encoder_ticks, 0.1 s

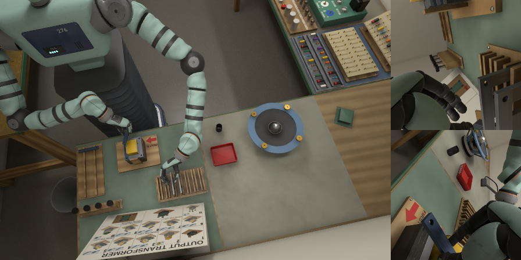R joints 47 13 -73 107 41 -84 41, 335 113 138, 33 -11 -94, 31 95 0, 5, tips 13 26 105, 13 50 106, 6 38 54. L joints 43 54 -66 67 -31 32 9, 569 265 98, 79 -13 -61, 16 99 -1, 12, tips 13 -27 104, 18 -52 105, 3 -51 105. Torso joints 382. Base. Camera 776 393 1097, -38 1 -93, 20 98 -7
2577,2198,1221,3260,2510,1097,2518,5,13,26,105,13,50,106,6,38,54,2538,2661,1291,2807,1698,2412,2152,12,13,-27,104,18,-52,105,3,-51,105,382,0,0,2048

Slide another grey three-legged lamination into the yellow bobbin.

2625,2174,1203,3205,2550,1192,2412,0,13,35,102,14,43,104,6,38,54,2524,2670,1286,2864,1728,2276,2232,13,13,-27,104,18,-52,105,4,-52,105,382,0,0,2048
